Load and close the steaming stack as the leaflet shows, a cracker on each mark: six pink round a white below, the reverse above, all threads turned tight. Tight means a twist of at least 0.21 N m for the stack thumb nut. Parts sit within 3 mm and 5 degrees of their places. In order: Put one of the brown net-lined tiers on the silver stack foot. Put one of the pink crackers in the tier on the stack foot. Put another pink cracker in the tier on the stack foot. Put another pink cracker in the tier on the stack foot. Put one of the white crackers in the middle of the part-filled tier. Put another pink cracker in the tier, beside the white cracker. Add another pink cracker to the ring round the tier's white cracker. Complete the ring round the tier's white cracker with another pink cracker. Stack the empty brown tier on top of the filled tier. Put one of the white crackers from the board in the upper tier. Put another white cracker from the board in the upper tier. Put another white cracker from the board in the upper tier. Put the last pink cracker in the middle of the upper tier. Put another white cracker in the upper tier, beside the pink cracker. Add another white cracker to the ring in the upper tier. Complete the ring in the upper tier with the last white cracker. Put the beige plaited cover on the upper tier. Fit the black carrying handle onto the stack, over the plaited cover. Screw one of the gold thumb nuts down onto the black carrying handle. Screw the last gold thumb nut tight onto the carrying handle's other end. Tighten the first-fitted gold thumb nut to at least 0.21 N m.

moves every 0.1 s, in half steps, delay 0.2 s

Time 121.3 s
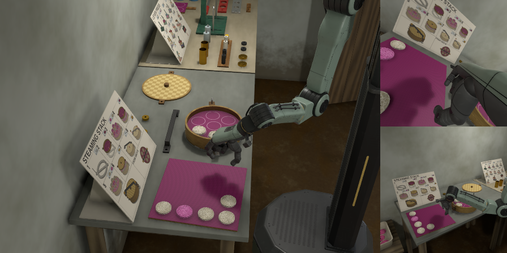C537 R530786572499600500411499546041t520515641i519597643m508553589r487548580e617752621

R511512398498528499500
R510514405498526499500
R507524431498520499500
R505536463498512499500
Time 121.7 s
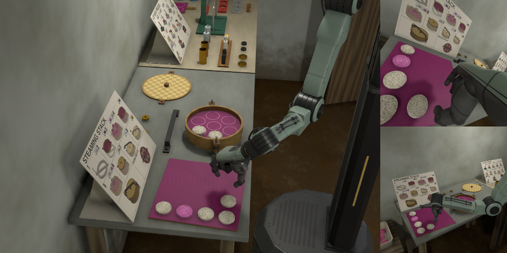C537 R533790546499600500426499568041t520515641i519597643m508553589r487548580e606742597

R503530487
hold
R500500500
hold
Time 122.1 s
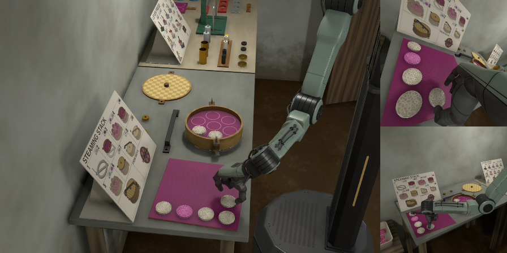C537 R534796539500600500432500574041t520515641i519597643m508553589r487548580e604739592

R500500500500500500500
hold
R500504500
R500514500
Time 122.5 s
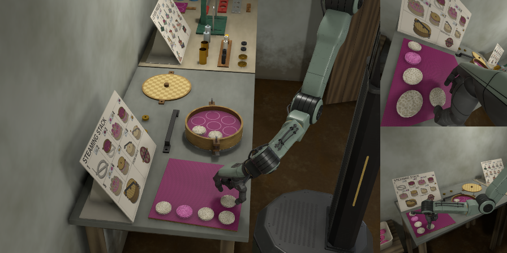C537 R534796539500600500432500573041t520515641i519597643m508553589r487548580e604739592

R500524500
R499528502
R499524502t500503496i501498496
R500518500t501505492i502495492
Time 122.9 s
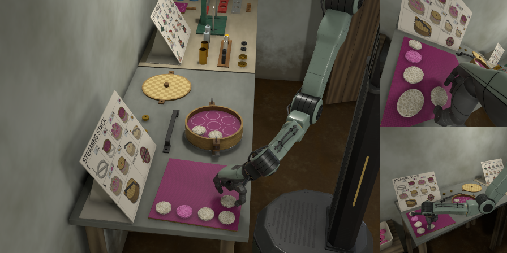C537 R534799538500600500432500573041t520515641i519597643m508553589r487548580e604739592

R502516501t501505492i501495492
R500514500t502504492i501496492
R500512500t501503497i500499499
Rt500501502i500498501m500500499
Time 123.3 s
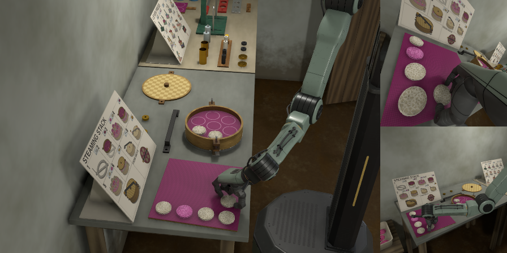C537 R534803539500600500432500573033t521520633i521592634m508553589r487548580e604739591

Rt499503504i500496503m500500496r500500497
Rt499505502i500494501r500500496
Ri501494500m500500496
Rt500506498i501493497m500500496r500500496
